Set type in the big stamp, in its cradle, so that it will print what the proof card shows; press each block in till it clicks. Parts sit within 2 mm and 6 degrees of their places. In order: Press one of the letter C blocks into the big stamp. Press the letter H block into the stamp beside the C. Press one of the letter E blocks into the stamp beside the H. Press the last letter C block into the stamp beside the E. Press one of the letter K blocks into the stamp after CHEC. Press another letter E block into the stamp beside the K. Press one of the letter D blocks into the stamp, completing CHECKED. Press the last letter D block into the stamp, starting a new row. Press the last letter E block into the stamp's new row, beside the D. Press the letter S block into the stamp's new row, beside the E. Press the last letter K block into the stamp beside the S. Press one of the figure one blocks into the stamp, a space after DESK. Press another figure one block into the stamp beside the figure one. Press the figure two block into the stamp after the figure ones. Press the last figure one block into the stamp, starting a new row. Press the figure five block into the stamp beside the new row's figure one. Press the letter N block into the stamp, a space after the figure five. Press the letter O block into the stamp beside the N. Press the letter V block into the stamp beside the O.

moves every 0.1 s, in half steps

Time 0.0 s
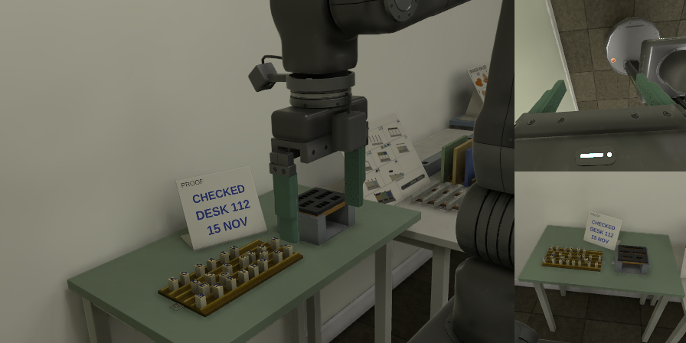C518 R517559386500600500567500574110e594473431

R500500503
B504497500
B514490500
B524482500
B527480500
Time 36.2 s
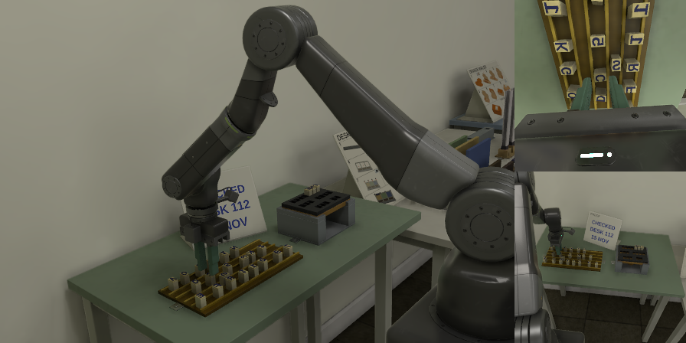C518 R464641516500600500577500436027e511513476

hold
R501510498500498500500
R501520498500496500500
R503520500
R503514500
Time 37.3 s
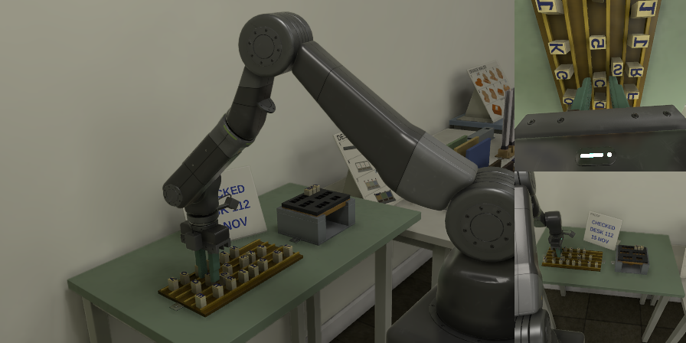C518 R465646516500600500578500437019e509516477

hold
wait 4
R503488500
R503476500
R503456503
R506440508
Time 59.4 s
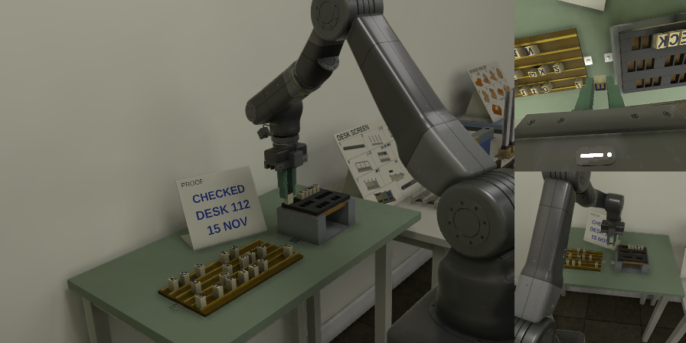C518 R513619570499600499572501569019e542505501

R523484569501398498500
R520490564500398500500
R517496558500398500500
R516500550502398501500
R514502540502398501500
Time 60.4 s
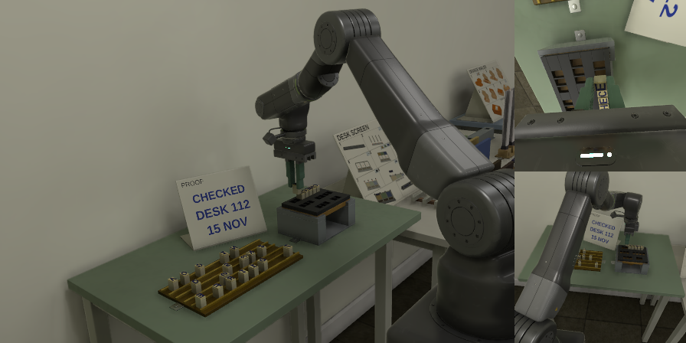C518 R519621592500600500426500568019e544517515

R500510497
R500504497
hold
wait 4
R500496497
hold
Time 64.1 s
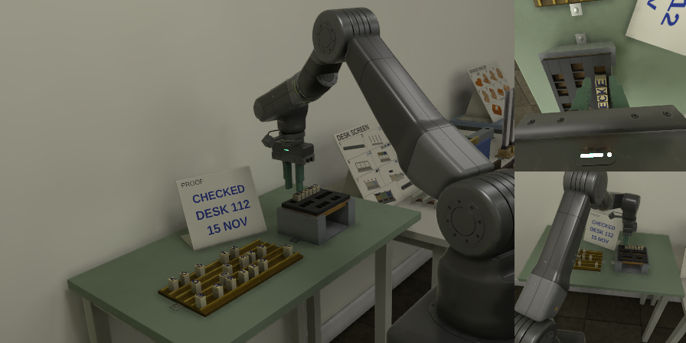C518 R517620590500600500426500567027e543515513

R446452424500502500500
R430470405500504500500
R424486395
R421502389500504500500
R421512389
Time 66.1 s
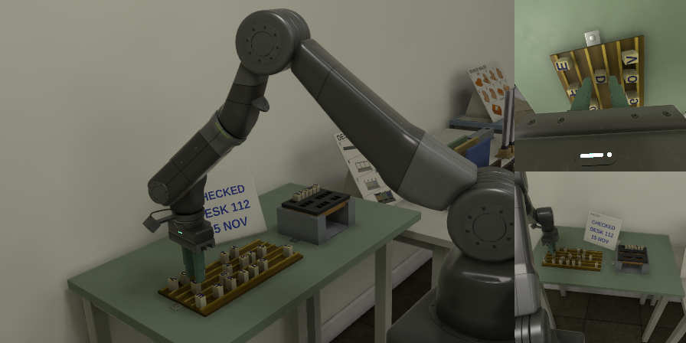C518 R458641510500600500434500575027e508514471

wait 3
R503498503
hold
R504500501
hold
R503498500
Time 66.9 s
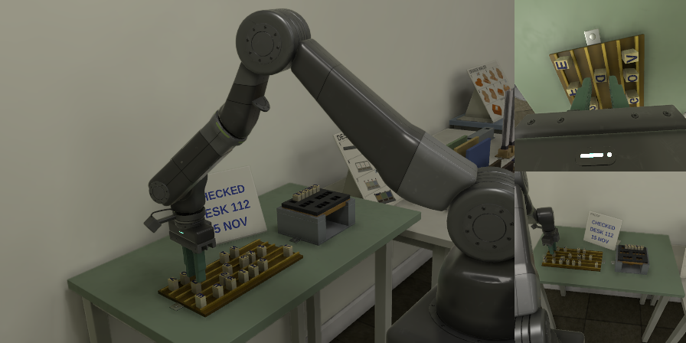C518 R459642510500600500434500575027e508514472

R502500501
R502510501502502501500
R503520500502504501500
R503518500
R501512498
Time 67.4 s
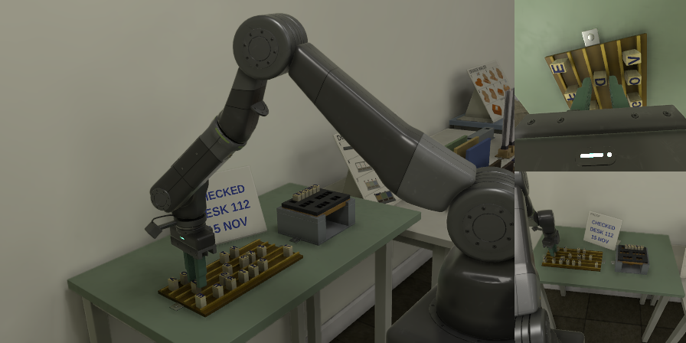C518 R459645510500600500435500576027e507516472

R501506498500500500500
hold
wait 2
R502498501500500500473
hold
R503498500
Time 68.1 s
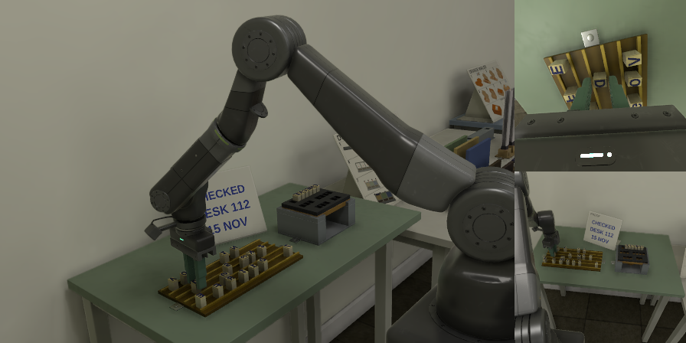C518 R458646510500600500435500576027e506517472

hold
hold
hold
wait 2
R503490500
R503480500
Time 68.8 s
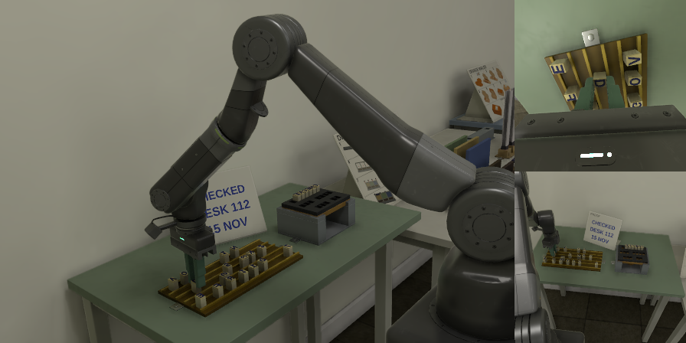C518 R459645510500600500435500576019e507517472

R503464500
R503450503500502500500
R513438516500514500500
R524434531500532500500
R540436552500556500500
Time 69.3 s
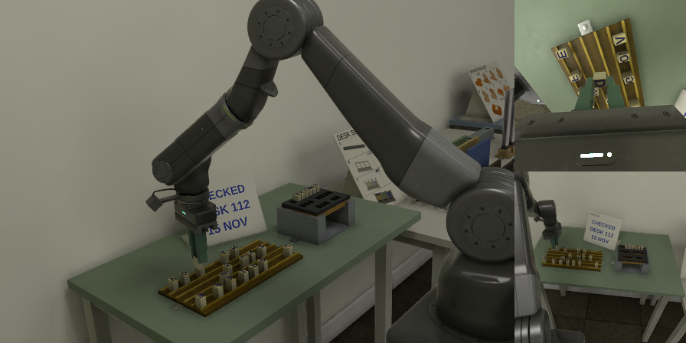C518 R462630514500600500448500586019e513509472

R553442570500576500500
R561450583500588500500
R566456586500594500500
R567464588500596500500
R568470590500596500500
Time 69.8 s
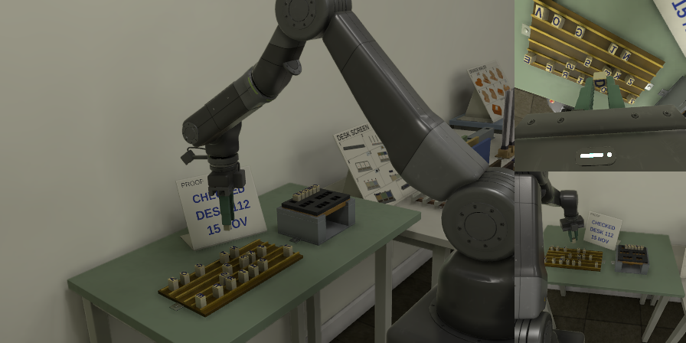C518 R478619537500600500529500596019e525503481

R568476590500596500500
R568478590500596500500
R569482592500596500500
R569486592501598498500
R569490592501598498500
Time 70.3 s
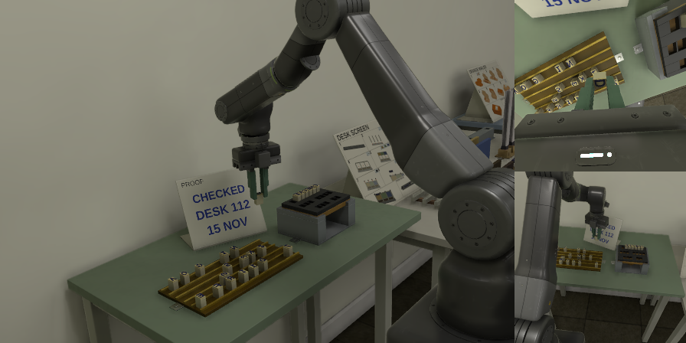C518 R496614562500600500593500537019e535504493

R568494590500596500500
R568500590500596500500
R565504588500596500500
R558510574501590498500
R547516560503580500500
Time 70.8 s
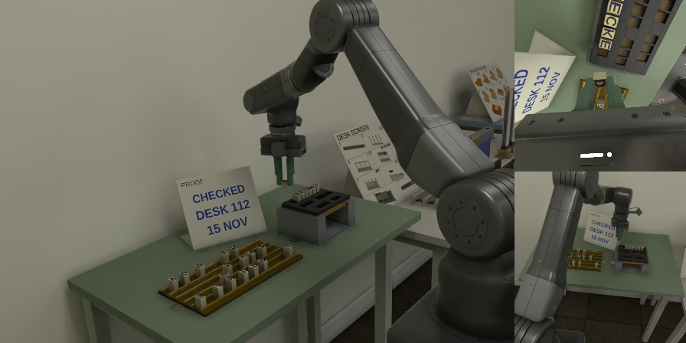C518 R513616584500600499589500454019e542511508

R530524538503560500500
R518530523500540500500
R506526508500520500500
R503520500
R501510496
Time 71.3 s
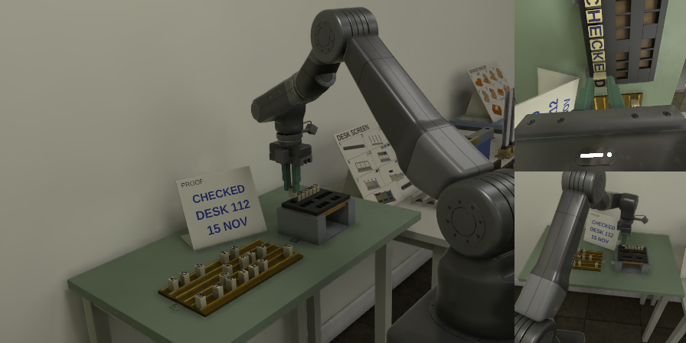C518 R516622589500600500574500433019e542516513

R500502497
hold
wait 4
R498498496
hold
hold
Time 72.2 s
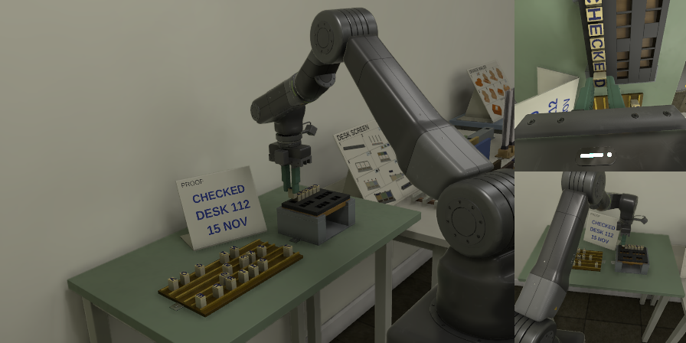C518 R516623589500600500574500433019e542517513

hold
R503506497
R503514497
R501516496
R500512497
R500508497
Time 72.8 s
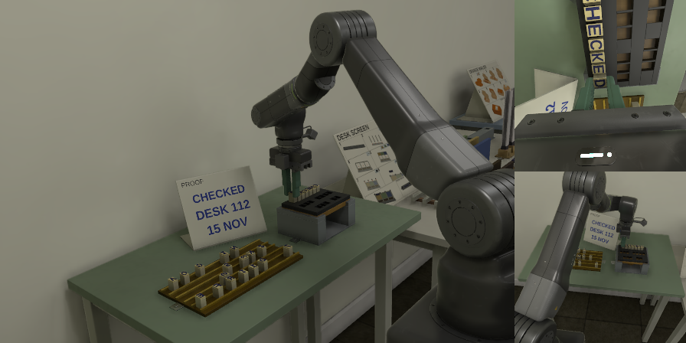C518 R516626589500600500574500433019e542518514

R501508498
R500512497
R500514497
R500516497
R500516497
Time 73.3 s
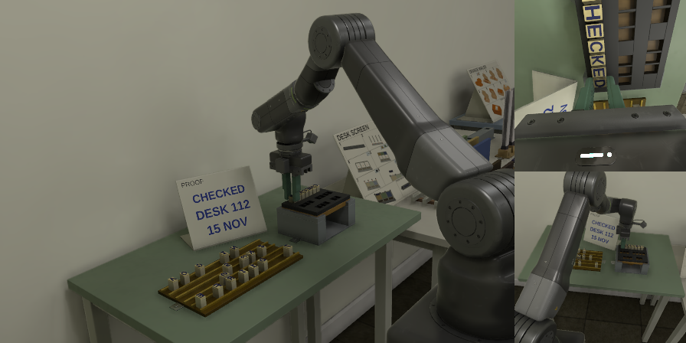C518 R516628589500600500574500433019e541519515

R500516497
hold
hold
R500508497500500500510
R500502497500500500508
R500500497
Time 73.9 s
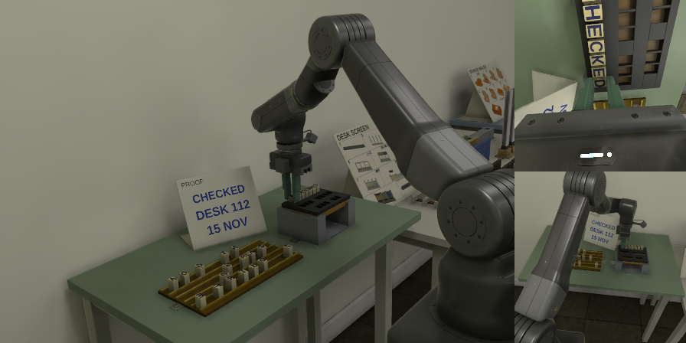C518 R516628589500600500574500433019e541519515

hold
hold
hold
hold
hold
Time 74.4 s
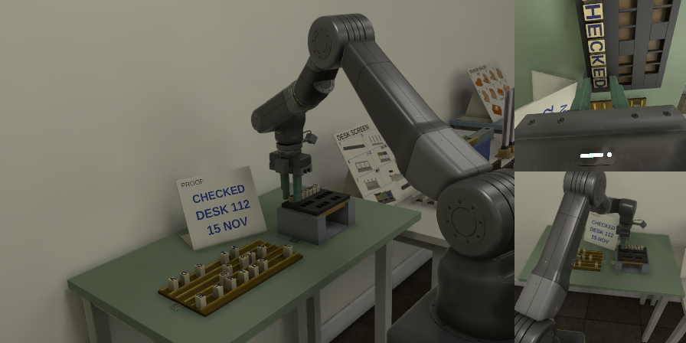C518 R516629589500600500574500433027e541519515

hold
hold
R501488498
R500478497
R499468492
R494464482
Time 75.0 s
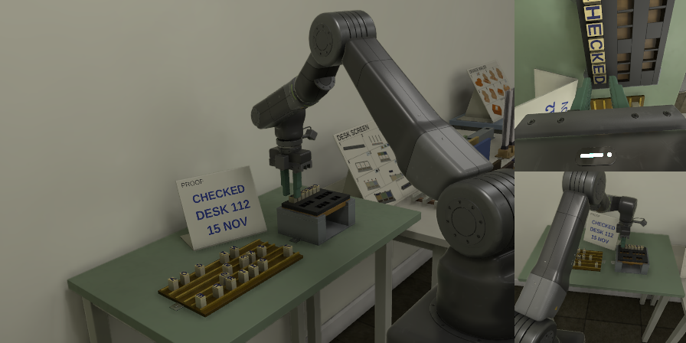C518 R516626589500600500574500433027e542517513

R486468460
R477480437500498500500
R468492413500496500500
R464504397500496500500
R459514387500496500500
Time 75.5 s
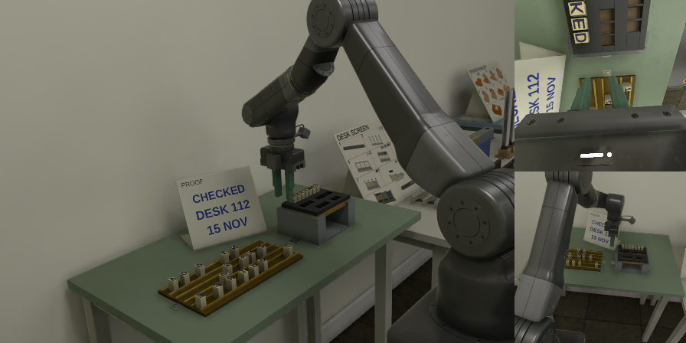C518 R509621571500600500576500435027e540507502

R458522384500496500500
R460530386500494500500
R460536389500494500500
R464542397499496502500
R469546409499496502500
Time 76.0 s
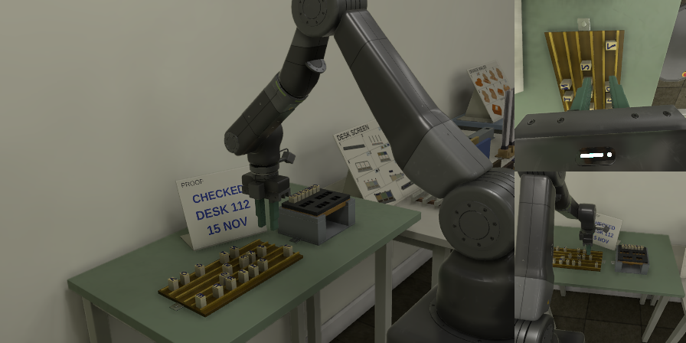C518 R499629544500600501579500438027e532502488

R477550434500496500500
R486548457500496500500
R494538479499496502500
R499526492
R501512498
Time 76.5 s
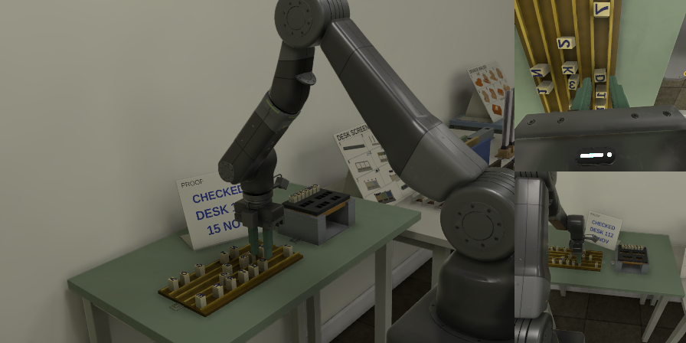C518 R495641531500600500581501441027e525506487

hold
hold
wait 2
R502498501
hold
hold
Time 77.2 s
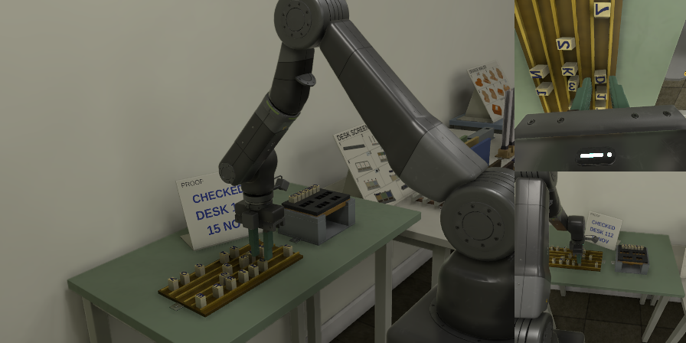C518 R495641531499600500581501441027e525507487

hold
R501510498
R503522500
R503522500
R500512500
R501504498
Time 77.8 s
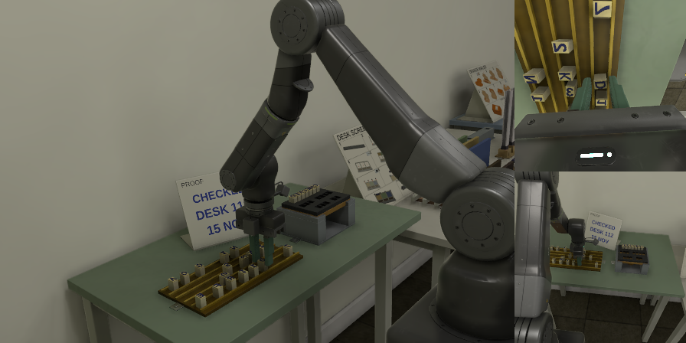C518 R495645531499600500581501441027e523509489

R501502498
hold
hold
R501498498500500500473
hold
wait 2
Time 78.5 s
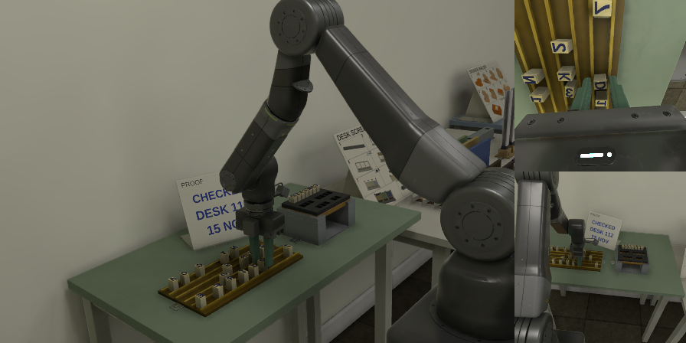C518 R495646531499600500581500441020e523510489

hold
hold
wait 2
R501488498
R501476498
R502458501
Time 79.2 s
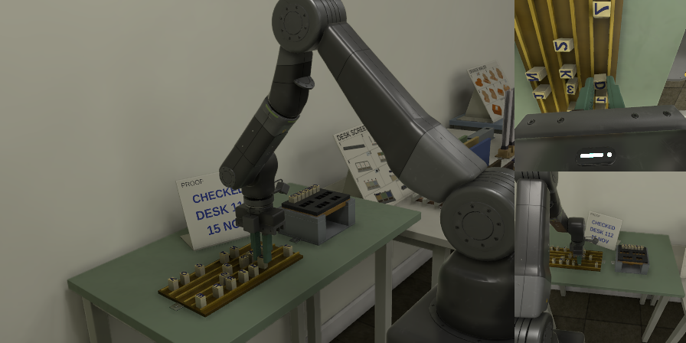C518 R495644531499600500581500441019e524508488

R505442507
R518430525
R534428547
R550434571498502499500
R560442587500504497500
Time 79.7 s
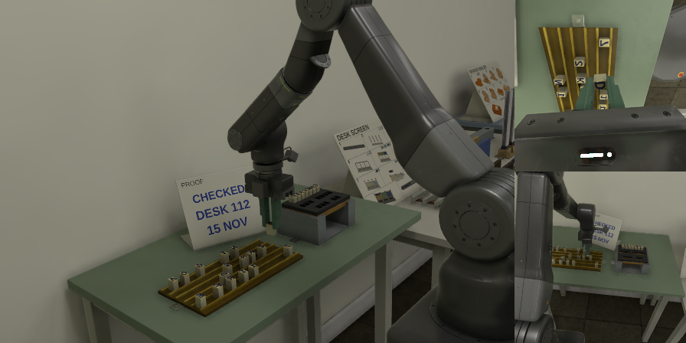C518 R503625543500600499580500440019e535500488

R567454598501504498500
R569464602500504500500
R570472603500504500500
R570476603501504498500
R570482603503504500500
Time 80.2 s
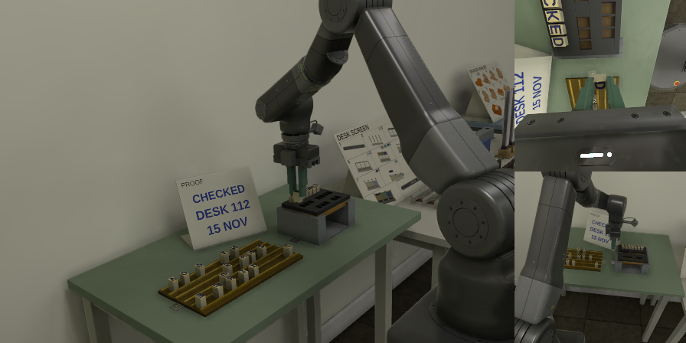C518 R521617571500600500578500437019e546502500

R570486603502504501500
R570492603500504500500
R570498600501504498500
R561504590501504498500
R551510574501504498500
